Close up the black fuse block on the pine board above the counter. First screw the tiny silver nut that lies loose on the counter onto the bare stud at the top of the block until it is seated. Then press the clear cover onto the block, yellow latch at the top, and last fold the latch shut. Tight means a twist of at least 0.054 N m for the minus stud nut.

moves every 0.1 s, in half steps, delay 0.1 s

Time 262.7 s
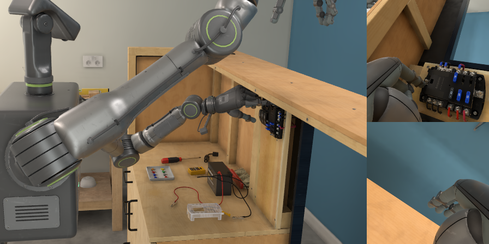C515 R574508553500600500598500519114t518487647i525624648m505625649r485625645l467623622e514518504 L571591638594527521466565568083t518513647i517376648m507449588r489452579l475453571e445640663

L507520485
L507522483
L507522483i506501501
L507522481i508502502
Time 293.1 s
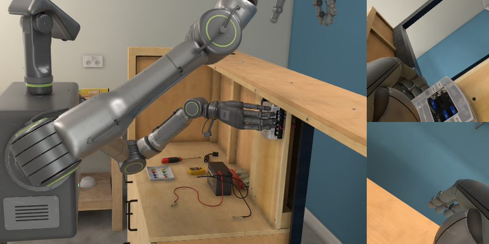C515 R574508553500600500598500519114t518487647i525624648m505625649r485625645l467623622e513518504 L572594624598500519481499598078t519491648i525395649m505395649r485395644l467398630e453643656

L508496499
L508496499
L509498497500500500500
L506498499
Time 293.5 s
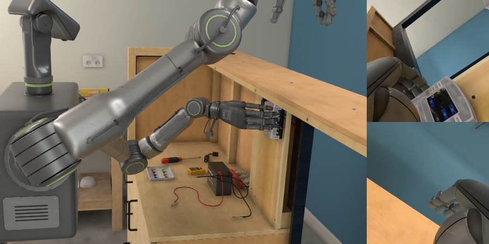C515 R574508553500600500598500519114t518487647i525624648m505625649r485625645l467623622e513518504 L573594624598500519481499598078t519491648i525395649m505395649r485395644l467398630e454643656

hold
hold
hold
R499500496 L500498498
L494498497
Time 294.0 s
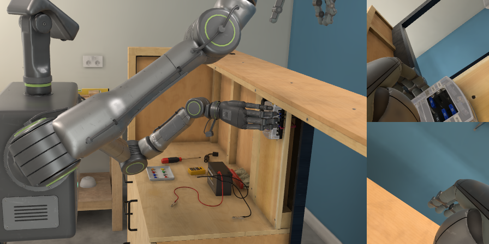C515 R573508553500600500598500519114t518487647i525624648m505625649r485625645l467623622e513518504 L573594624598500519481500598078t519491648i525395649m505395649r485395644l467398630e454643656

L492498497
L491498494
L491498494
hold
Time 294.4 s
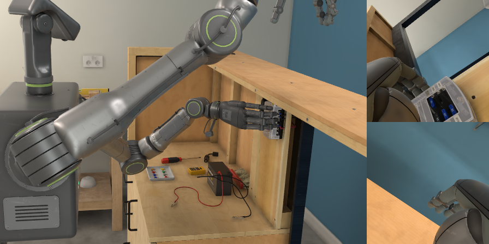C515 R574508553500600500598500519114t518487647i525624648m505625649r485625645l467623622e514518504 L573594624598500519481499598078t519491648i525395649m505395649r485395644l467398630e454643656

hold
R495498495
hold
hold
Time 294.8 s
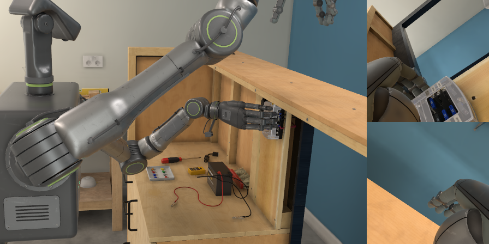C515 R574508553500600500598500519114t518487647i525624648m505625649r485625645l467623622e513518504 L572594624598500519481500598078t519491648i525395649m505395649r485395644l467398630e453643656

hold
hold
R497500495 L501498496
hold
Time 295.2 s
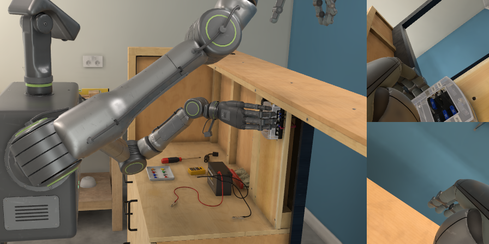C515 R574508553500600500598500519114t518487647i525624648m505625649r485625645l467623622e513518504 L572594624598500519481499598078t519491648i525395649m505395649r485395644l467398630e453643656

hold
hold
hold
L491496494
L483496493
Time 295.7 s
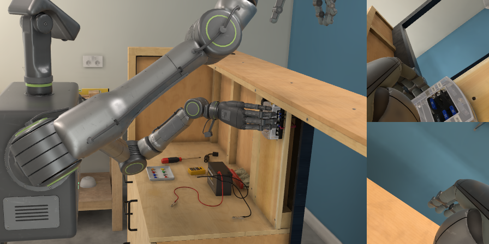C515 R574508553500600500598500519114t518487647i525624648m505625649r485625645l467623622e513518504 L572595624598500519481500598078t519491648i525395649m505395649r485395644l467398630e453643656

L477496492
L475496492
L479496492
L489496496
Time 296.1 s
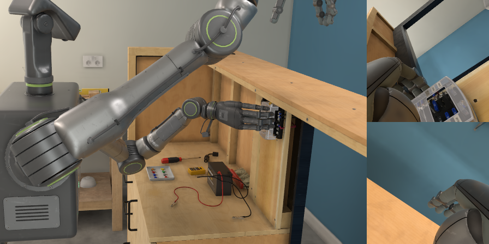C515 R574508553500600500598500519114t518487647i525624648m505625649r485625645l467623622e514518504 L569594623598500519481500598078t519491648i525395649m505395649r485395644l467398630e450643658

L500498498
L510498500
L516498501
L518496501
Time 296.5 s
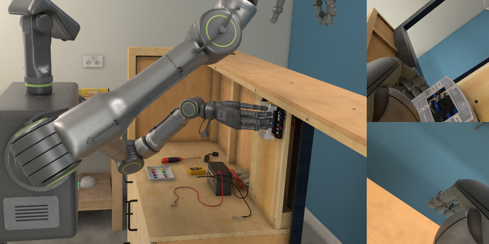C515 R574508553500600500598500519114t518487647i525624648m505625649r485625645l467623622e513518504 L570595623598500519481499598078t519491648i525395649m505395649r485395644l467398630e451643657

L516496501
L514496500
L513496498t499466495m500511499r501506500
L513498498
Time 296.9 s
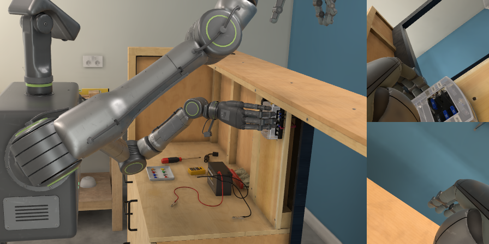C515 R574508553500600500598500519114t518487647i525624648m505625649r485625645l467623622e513518504 L572594624598500519481499598078t519491648i525395649m505395649r485395644l467398630e453643656

L512498500
L514498500
L516498501
L520498501
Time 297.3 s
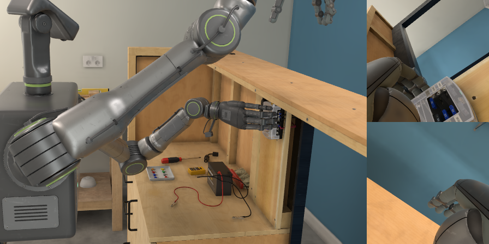C515 R573507553500600500598500519114t518487647i525624648m505625649r485625645l467623622e513518504 L573594624598500519481500598078t519491648i525395649m505395649r486395644l467398630e454643655

hold
Lt501465495m500510499r500505500
hold
hold
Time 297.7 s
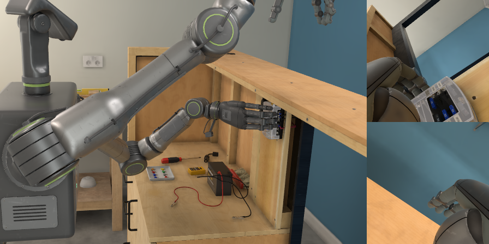C515 R573507553500600500598500519114t518487647i525624648m505625649r485625645l467623622e513518504 L573594624598500519481500598078t519491648i525395649m505395649r486396644l467398630e454643655

hold
L514498500
L512498502
L510500502
L508498499
L506496499
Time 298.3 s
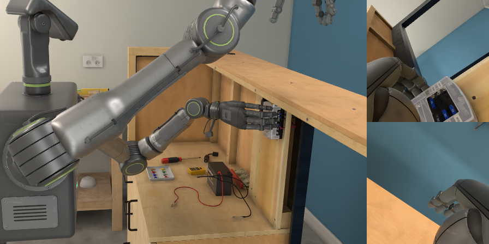C515 R573508552500600500598500519114t518487647i525624648m505625649r485625645l467623622e513518504 L573594624598500519481499598078t519491648i525395649m505395649r485396644l467398630e454643655

L504496499
R499500496 L504496499
L503496496
L501496494
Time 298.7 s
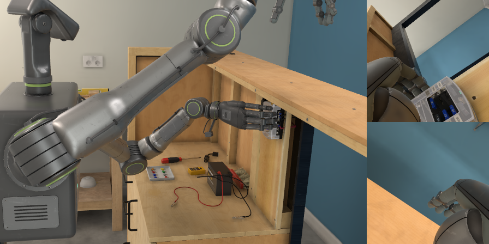C515 R574508553500600500598500519114t518487647i525624648m505625649r485625645l467623622e514518504 L573594624598500519481499598078t519491648i525395649m505395649r485396644l467398630e454643656

hold
L499500496
L499500496
L497500495
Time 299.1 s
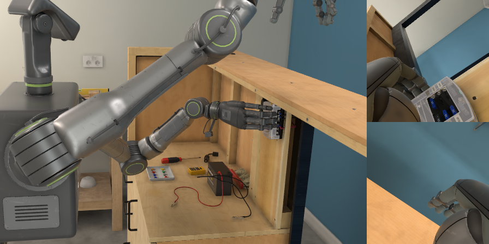C515 R574508553500600500598500519114t518487647i525624648m505625649r485625645l467623622e514518504 L573594624598500519481500598078t519491648i525395649m505395649r485396644l467398630e454643656

hold
L498500498
L500500498
L502500498
hold
L504500499
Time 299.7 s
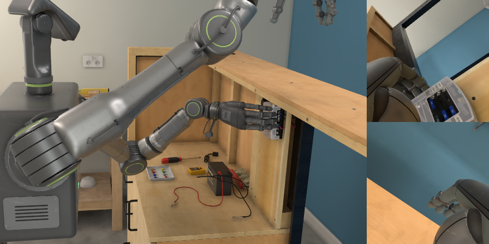C515 R574508552500600500598500519114t518487647i525624648m505625649r485625645l467623622e514518504 L573595624598500519481499598078t519491648i525395649m505395649r485396644l467398630e453643656

hold
hold
L502498498
L500498500
L498500502
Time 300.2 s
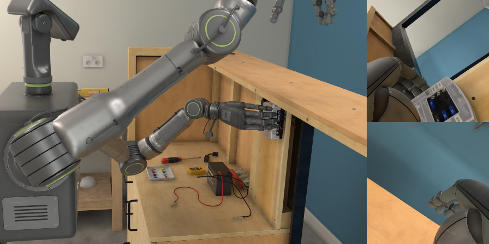C515 R574508552500600500598500519114t518487647i525624648m505625649r485625645l467623622e513518504 L573595624598500519481500598078t519491648i525395649m505395649r485396644l467398630e453643656

hold
L496496499
L496494497
L498496498
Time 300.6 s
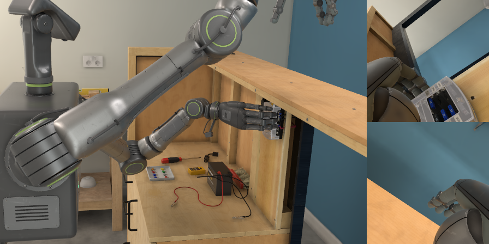C515 R574508553500600500598500519114t518487647i525624648m505625649r485625645l467623622e514518504 L573595624598500519481500598078t519491648i525395649m505395649r485396644l467398630e453643656

L503496496
L505496497
L505496497
L506496499500502500500
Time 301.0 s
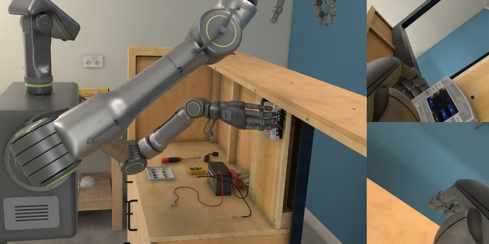C515 R573508553500600500598500519114t518487647i525624648m505625649r485625645l467623622e514518504 L573595624598500519481499598078t519491648i525395649m505395649r485396644l467398630e453643656

L508496499500506502500
R499500496 L508496501502510502500
L508496501501512504500
L510496502501510504500
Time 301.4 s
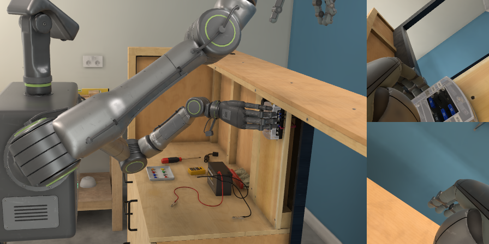C515 R573507553500600500598500519114t518487647i525624648m505625649r485625645l467623622e513518504 L573595625599501515485499599078t519491648i525395649m505395649r485396644l467398630e453641657

L512496500499508504500
L514498500
L516498499498504502500
L516498499497500504500
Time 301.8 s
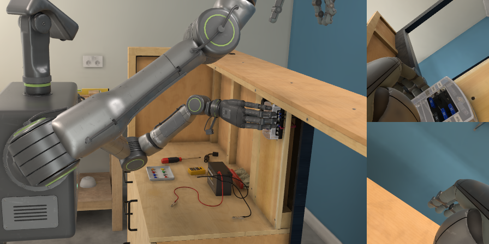C515 R573507553500600500598500519114t518487647i525624648m505625649r485625645l467623622e513518504 L573594625599503513487499599078t520491648i525395649m505395649r485396644l467398630e454640658

L519498497499494504500
L519500497501490504500
L521500497501486504500
L518502499501488504500
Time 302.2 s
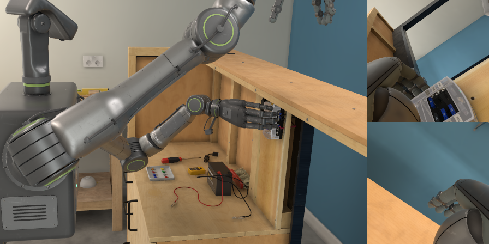C515 R573507553500600500598500519114t518487647i525624648m505625649r485625645l467623622e513518504 L573595624598505518482499598078t520491648i525395649m505395649r486396644l467398630e455641656

L518502501504492503500
L518502503502498502500
L517502505502504500500
L515502505500506500500
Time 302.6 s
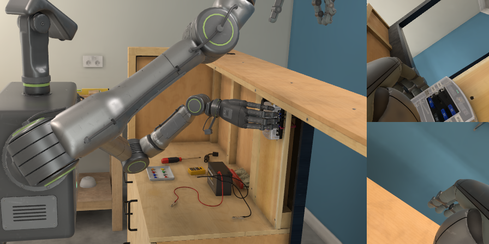C515 R573507553500600500598500519114t518487647i525624648m505625649r485625645l467623622e513518504 L573595624598505519481498598078t520491648i525395649m505396648r485396644l467398630e456641656

L511502504
L510502504
L508502501
hold
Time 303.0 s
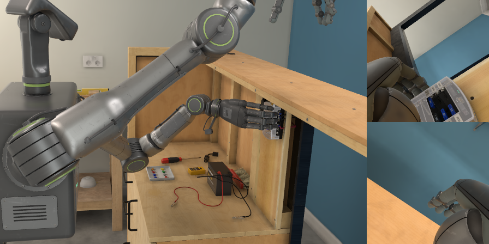C515 R573507552500600500598500519114t518487647i525624648m505625649r485625645l467623622e513518504 L573595624598505518482499598078t520491648i525395649m505395649r485396644l467398630e455641657

R501500496 L506502501
hold
L506500501
hold
L504500501
hold
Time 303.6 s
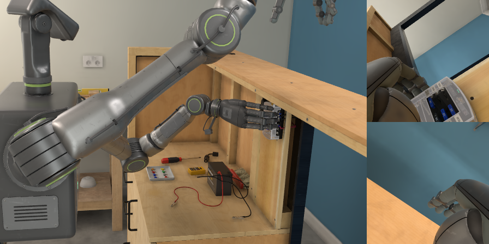C515 R574508552500600500598500519114t518487647i525624648m505625649r485625645l467623622e513518504 L573595624598505518482499598078t519491648i525395649m505395649r485396644l467398630e455641657

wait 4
L502500500
L500500500
hold
L498498498
R496500497
L499500496
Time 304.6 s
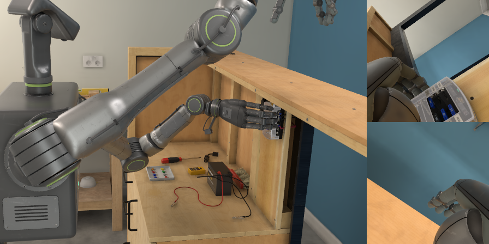C515 R574508552500600500598500519114t518487647i525624648m505625649r485625645l467623622e513518504 L573595624598505518482499598078t519491648i525395649m505395649r485396644l467398630e455641657

L496502497
hold
L500500498
L503500496
L505498497
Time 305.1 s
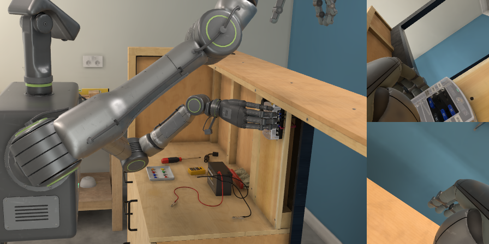C515 R574508553500600500598500519114t518487647i525624648m505625649r485625645l467623622e514518504 L573595624598505518482499598078t519491648i524395649m505395649r485396644l467398630e455641657

L507498497
hold
L508498499
L506500499
L504500499
L504502501
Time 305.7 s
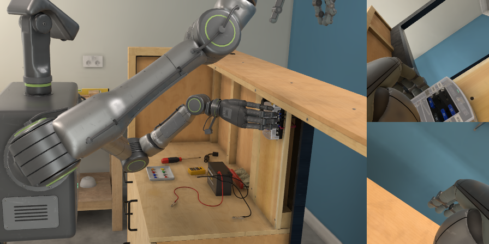C515 R573508553500600500598500519114t518487647i525624648m505625649r485625645l467623622e513518504 L573595624598505518482499598078t519491648i525395649m505395649r485396644l467398630e455641657

L502500500
L500498502t502465495
hold
hold
L498498500
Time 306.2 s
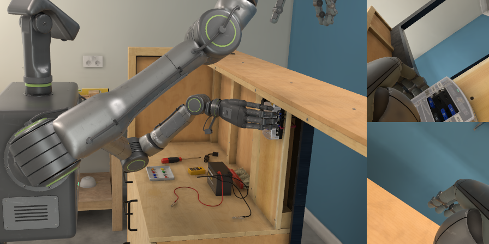C515 R574508552500600500598500519114t518487647i525624648m505625649r485625645l467623622e513518504 L573595625598505518482499598078t520491648i525395649m505395649r485396644l467398630e455640657

L498496500
L498494500
R497498495 L497494495
L499496494
L501496494
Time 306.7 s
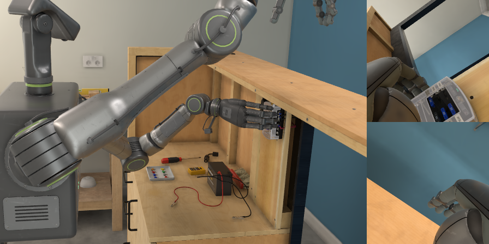C515 R574508553500600500598500519114t518487647i525624648m505625649r485625645l467623622e513518504 L573594625598505518482498598078t520491648i525395649m505395649r485396644l467398630e455640658

L503494496
L503494496
R497500495
hold
